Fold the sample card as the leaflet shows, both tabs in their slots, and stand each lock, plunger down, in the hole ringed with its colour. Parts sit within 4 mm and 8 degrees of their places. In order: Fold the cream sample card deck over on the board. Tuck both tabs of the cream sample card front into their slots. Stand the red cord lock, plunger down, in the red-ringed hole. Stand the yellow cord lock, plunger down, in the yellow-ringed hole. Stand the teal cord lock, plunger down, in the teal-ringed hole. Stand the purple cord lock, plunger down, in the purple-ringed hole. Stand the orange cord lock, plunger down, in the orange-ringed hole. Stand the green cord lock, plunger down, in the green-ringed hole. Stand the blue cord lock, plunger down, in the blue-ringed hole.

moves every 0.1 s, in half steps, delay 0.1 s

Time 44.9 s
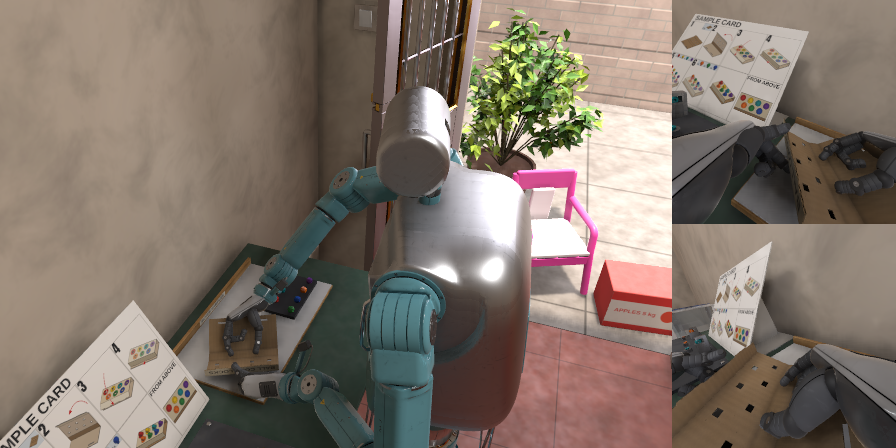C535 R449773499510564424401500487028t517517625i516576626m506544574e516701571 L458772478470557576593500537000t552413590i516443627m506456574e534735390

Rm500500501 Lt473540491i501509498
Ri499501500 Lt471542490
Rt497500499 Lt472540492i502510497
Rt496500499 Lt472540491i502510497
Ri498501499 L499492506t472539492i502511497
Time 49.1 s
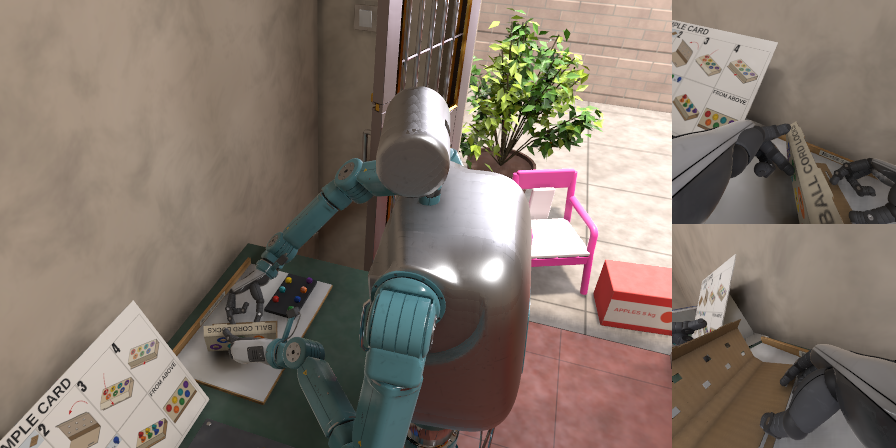C535 R447773524507564424400500490029t517517624i516577625m506544575e519698577 L452759493475557578595500531000t552414591i516447626m506456574e522737400

L495492557494504499500t472540491
Rt497501501i498500500 L493500558492504499500t470541491i501506498e474498553
L492510556491504497500t470541490i501507498e473496551
L494518550493502497500t471541490i501507498e481496545
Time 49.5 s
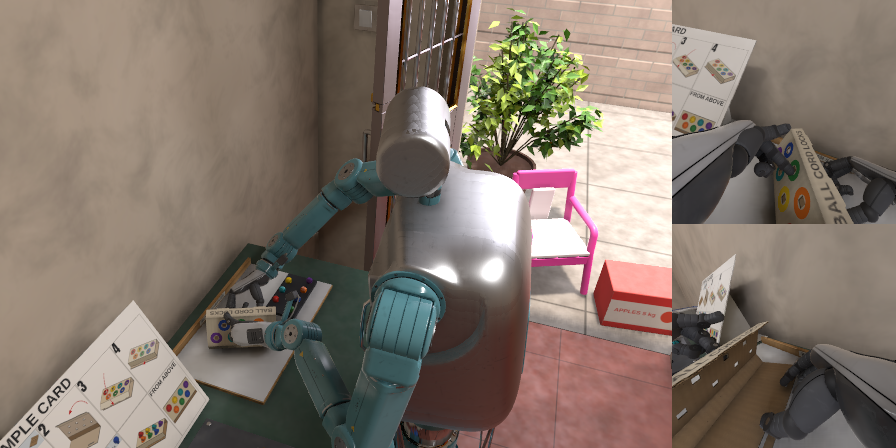C535 R447773524507564423400500490029t517516624i516577625m506544575e519698577 L451758505477560577596501528000t552414591i516447626m506456574e518737410

Rt496501500 L496522539493502497500t473539491i501507498
R502506502 L498518527t473539491i502509497
R502498502i498500500 L498510514t471541490i501507498
R500492514t495500499 L499506506t471540491i501507498
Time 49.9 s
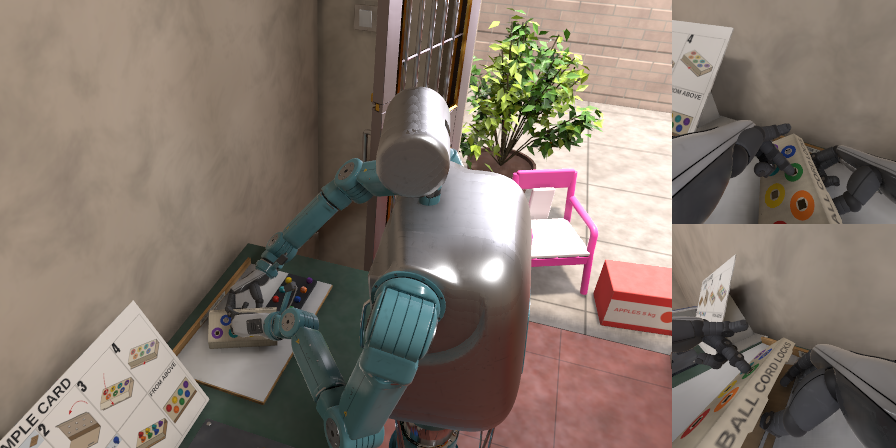C535 R447773524507564423400500490028t516517625i515577625m506544575e519697577 L450762513479564574596500527000t552413591i516448626m506456574e515736418

R497488535 L499506504t471539492i501507498
R495484547t500500499i501500500 L499508506498500500500t472540491
R495478547t502500500 L500512510t470541490i502509497
R497478531499510494500t503500500 L500514510t471539492
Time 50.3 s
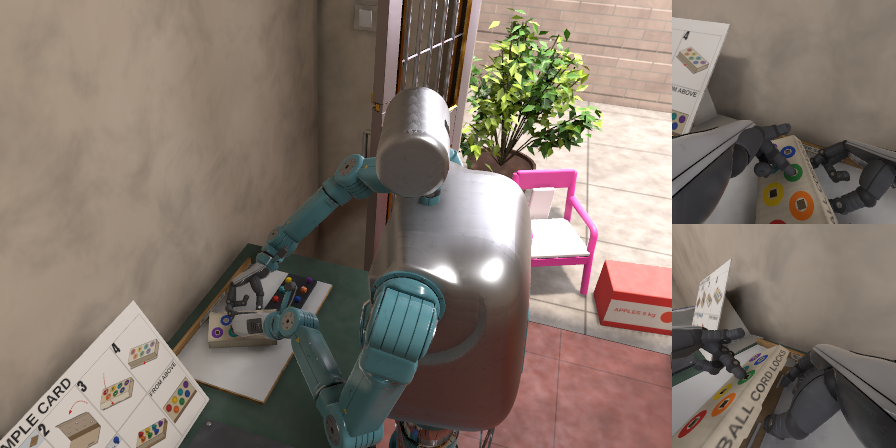C535 R446771530507564424400500491028t512517624i514577625m506544575e519695579 L450763514479564574596500527000t552414591i516448626m506456574e515736420

R500482510498530484500 L500514510t472540491
R503488495498544476500 L499512506t470541490i501508497
R505488493498548474500 Lt472539492
R505490493498548474500 Lt470541490
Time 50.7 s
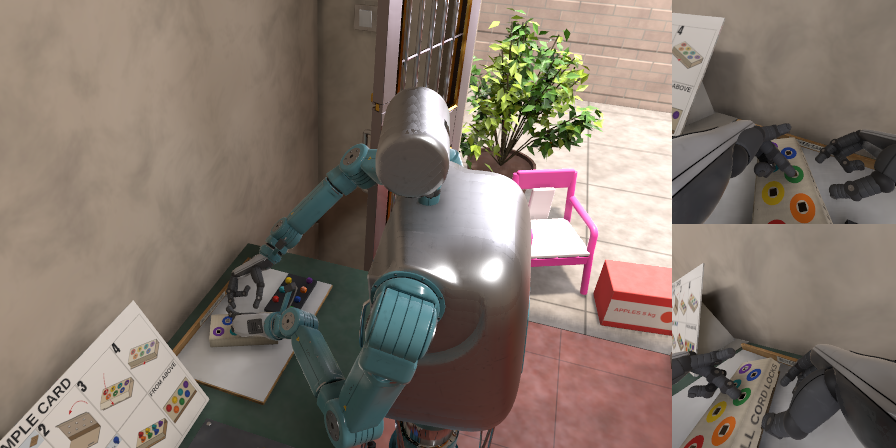C535 R446767534499563423401510509028t515517624i515577625m506544575e523690585 L449765516479564574596500527000t552414591i517450625m506456574e515736422

R505492493496548472500 Lt472539491i501506498
R504492489496546474500 Lt472540491i501506498
R504494489498542476500e492480501 Lt471541490
R504496485499530482500 Lt472539492i501507497
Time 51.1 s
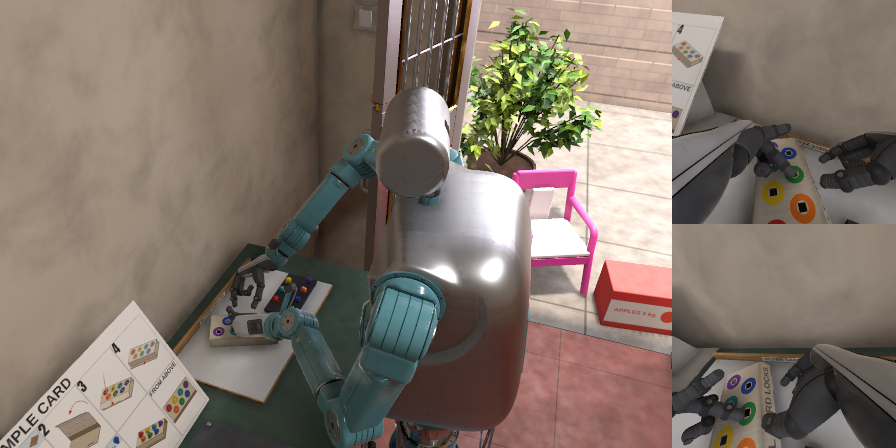C535 R446765532484563424414529542028t515517624i515577625m506544575e524685588 L449766516479564574596500527000t552414591i517451625m506456574e515736422

R503500477501514492500 Lt470541490i501508497
R503502477 Lt471539492i501507497
R502502484 L500500502t472540491
R501502492 Lt472539491
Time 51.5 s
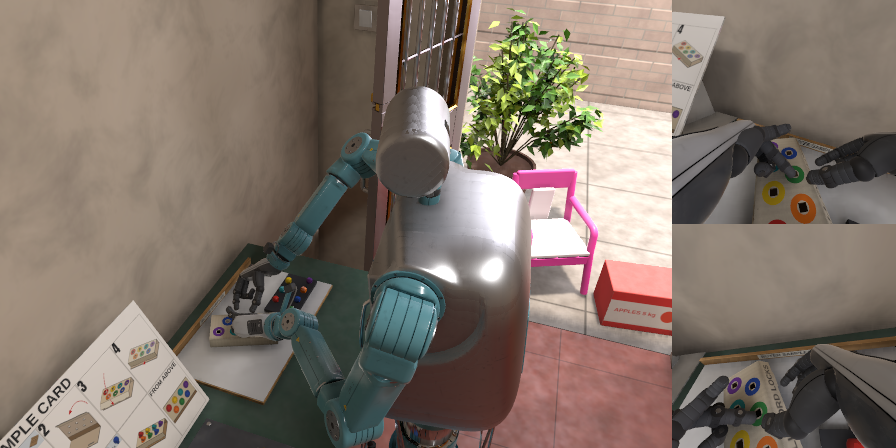C535 R447765528479564426423536553028t515517624i515577625m506544575e523684587 L449766516479564574596500527000t552414591i517452624m506456574e515736422

Lt472539491i501505498
Lt472539492i502510496
Lt470541491i501506497
Lt471539492i502511495
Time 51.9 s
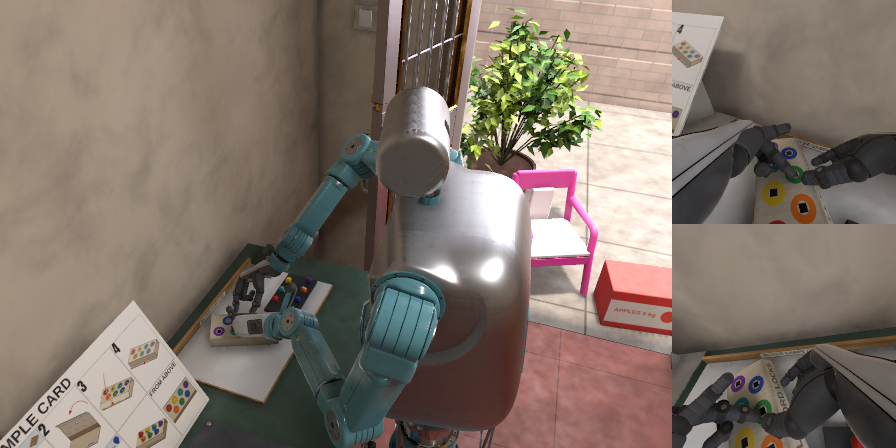C535 R447765527479564426423536553028t515517624i515577625m506544575e522685587 L449766516479564574596500527000t552413591i518453624m506456574e515736422

Lt471539492i501508497
Lt472539492
Lt470541490i502508496
Lt472540491i502510495
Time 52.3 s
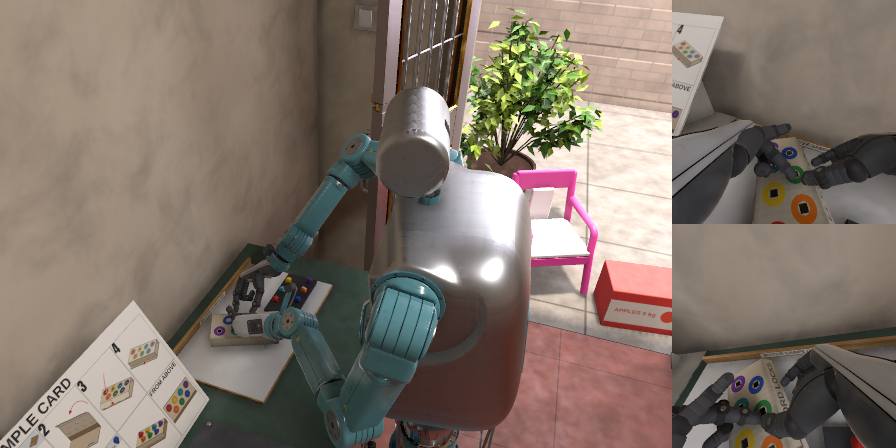C535 R447765527479564426423536553028t515517624i515577625m506544575e522685587 L449766516479564574596500527000t552414591i518456623m506456574e515736422

R501502504 Lt470541491
R505506509500502500500 Lt470541490
R507508509 Lt472539492
R503508504 Lt471541490
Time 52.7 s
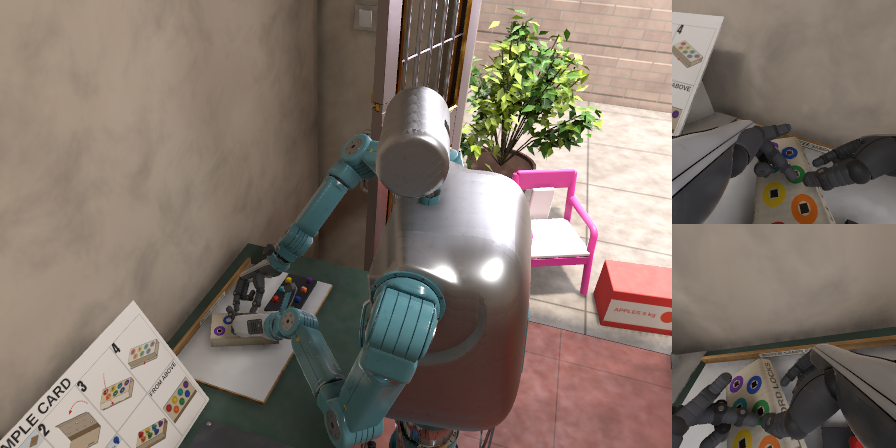C535 R447766528479564426423536553028t515517624i515577625m506544575e523685587 L449766516479564574596500527000t552414591i518458622m506456574e515736422

L500496500t472539491
R500502500 L500488500t470541491
L492480485487502496500t470541490i500500501
L477480457462508492500t470541491i499495503
